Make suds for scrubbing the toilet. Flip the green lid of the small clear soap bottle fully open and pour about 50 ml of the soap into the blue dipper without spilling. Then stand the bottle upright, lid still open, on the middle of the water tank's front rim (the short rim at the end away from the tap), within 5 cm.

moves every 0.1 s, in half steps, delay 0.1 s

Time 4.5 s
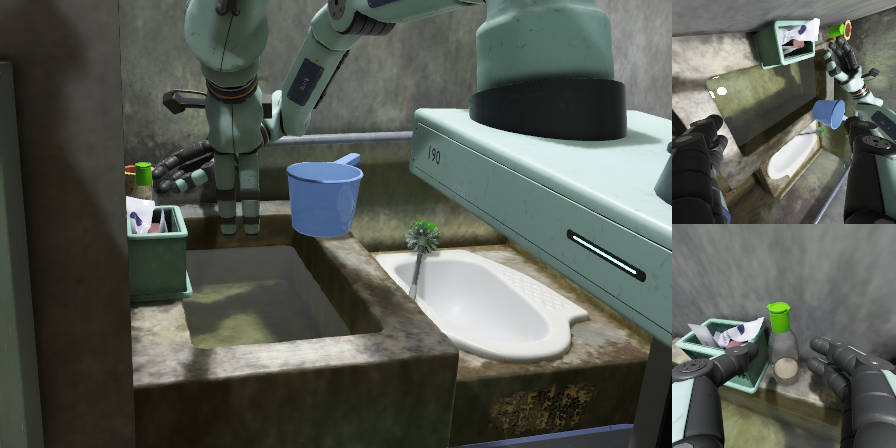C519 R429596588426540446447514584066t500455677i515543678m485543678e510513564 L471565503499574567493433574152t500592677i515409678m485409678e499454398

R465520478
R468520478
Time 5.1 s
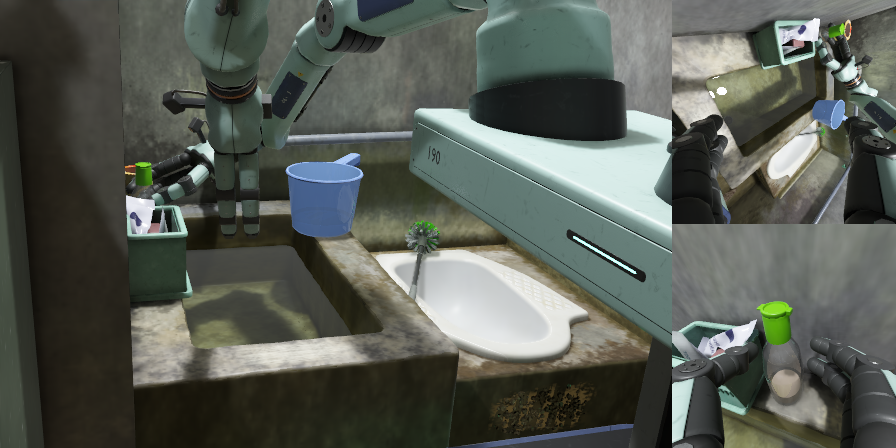C519 R420601582426540446447514583066t500455677i515543678m485543678e506518560 L471565503499574567493433574152t500592677i515409678m485409678e499454398

R499504501
hold
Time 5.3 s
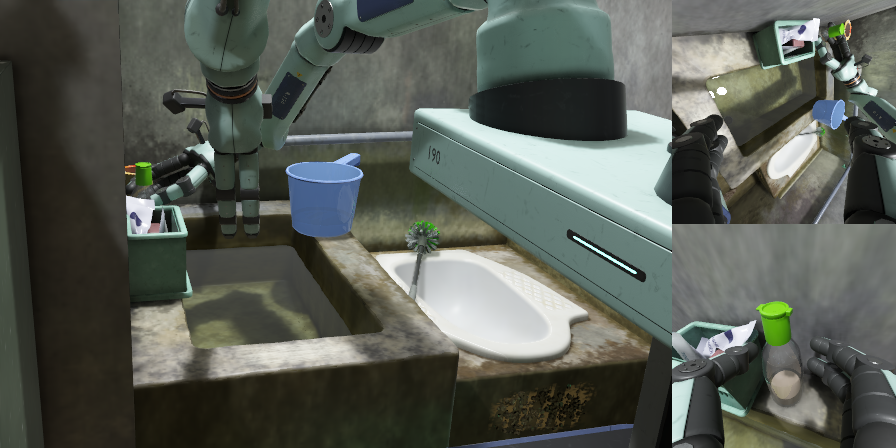C519 R420601581426540446447514584066t500455677i515543678m485543678e506518560 L471565503499574567493433574152t500592677i515409678m485409678e499455398

hold
hold
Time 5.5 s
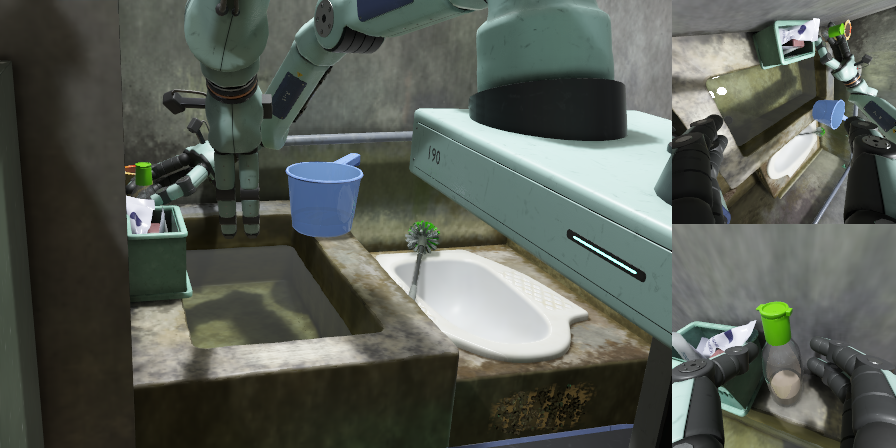C519 R420601581426540446447514584066t500455677i515543678m485543678e506518560 L471565503499574567493433574152t500592677i515409678m485409678e499455398

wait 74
Rt500503500i500497500m500497500
Rt500505500i500495500m500495500
Rt500505500
Rt500505500i500495500m500495500
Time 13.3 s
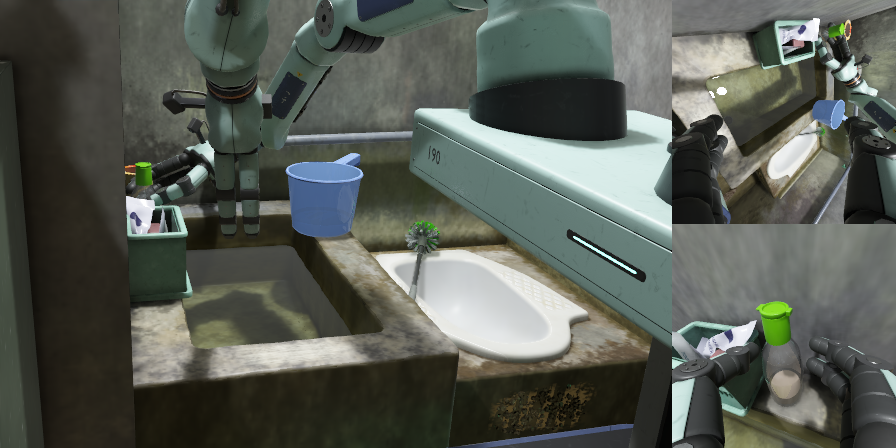C519 R420601581426540446447514584061t500457677i515541678m485541678e506518560 L471565503499574567493433574152t500592677i515409678m485409678e499455398

Rt500505500i500495500m500495500
Rt500505500i500495500m500495500
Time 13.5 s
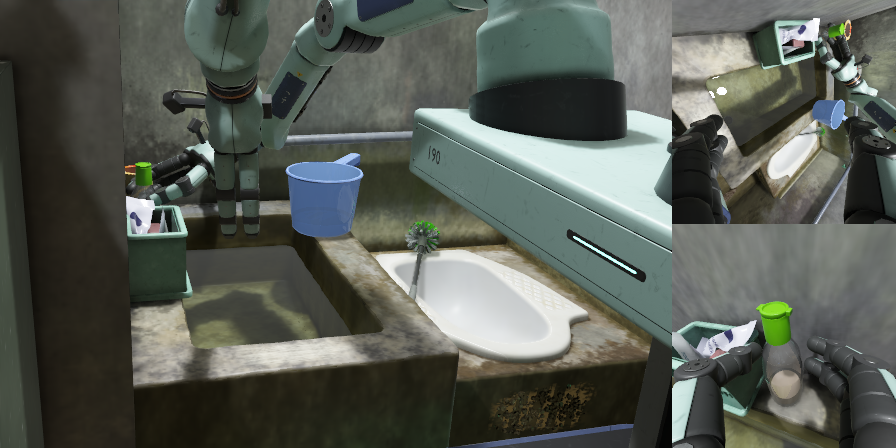C519 R420601581426540446447514584056t500460677i515539678m485538678e506518560 L471565503499574567493433574152t500592677i515409678m485409678e499455398

Rt500499500i500495500m500501500
Rt500499500i500495500
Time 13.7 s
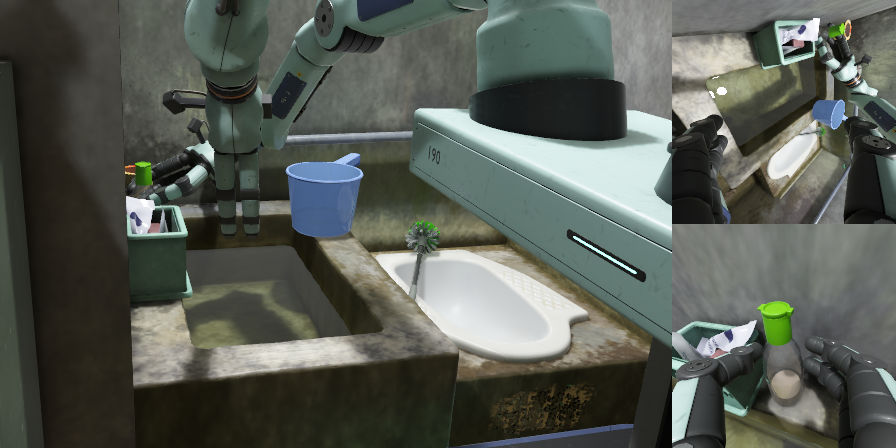C519 R420601581426540446447514584052t500462677i515536678m485537678e506518560 L471565503499574567493433574152t500592677i515409678m485409678e499455398

Ri500495500
Ri500495500
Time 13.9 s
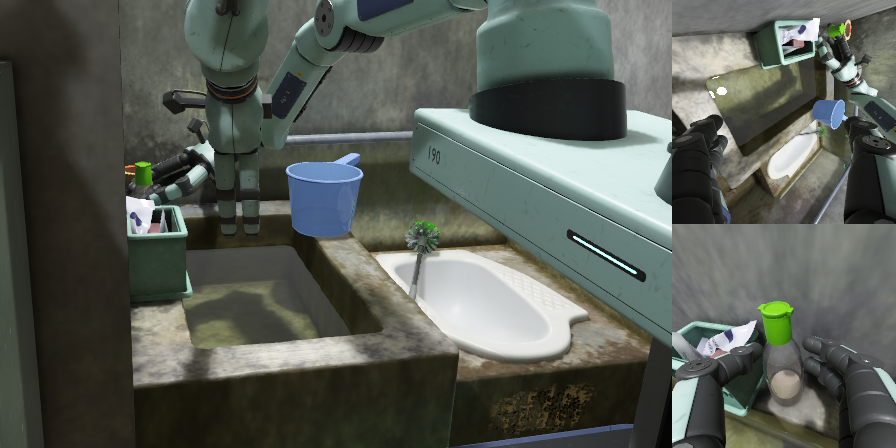C519 R420601581426540446447514584052t500461677i515533678m485538678e506518560 L471565503499574567493433574152t500592677i515409678m485409678e499455398

Ri500495500
Ri500495500
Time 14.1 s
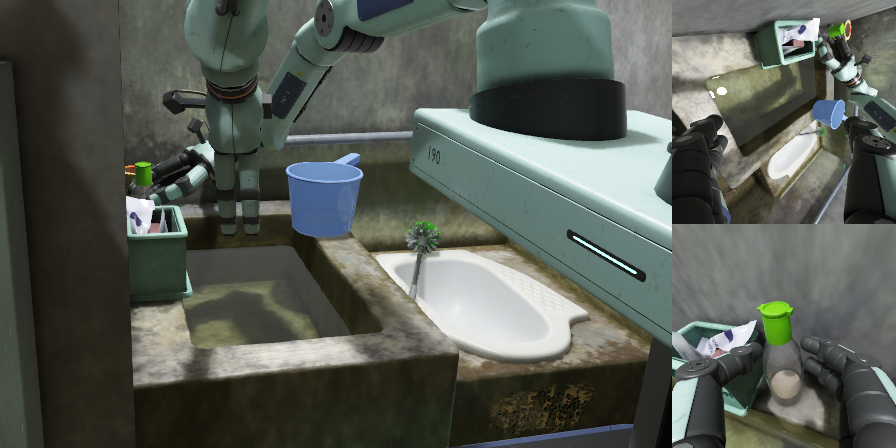C519 R420601581426540446447514584051t500461677i515530678m485538678e506518560 L471565503499574567493433574152t500592677i515409678m485409678e499455398

Ri500495500
Rt500504499i500498499m500497499
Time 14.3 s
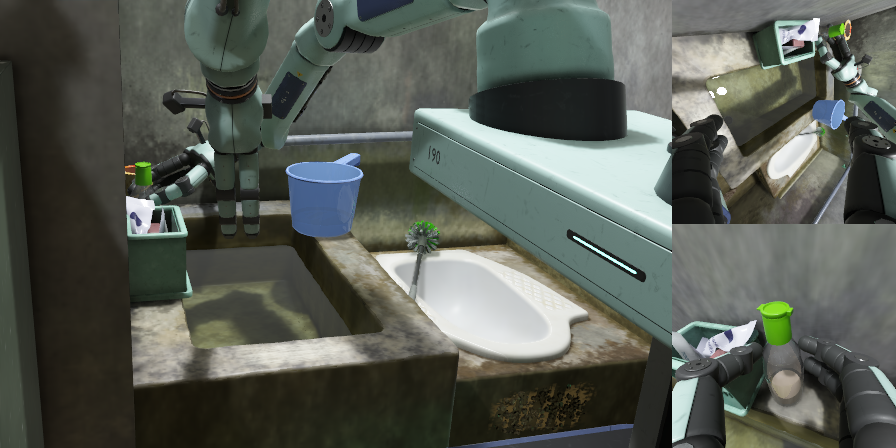C519 R420601581426540446447514584050t500461677i515527678m485538678e506518560 L471565503499574567493433574152t500592677i515409678m485409678e499455398

Rt500513497i500493497m500491498
Rt500520494i500487495m500486497
